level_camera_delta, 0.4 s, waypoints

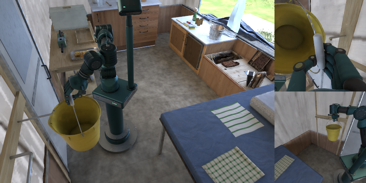R -358 648 670, -59 77 -26, -70 -64 -30, 0, tips 0 -8 143, 35 2 146, 12 3 146, -12 3 146, -35 -2 144. Camera 1862, 0 67 74, 100 0 0

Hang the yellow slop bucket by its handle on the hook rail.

R406504461500499501500t500507498i500499499m500497499r500497499l500499499
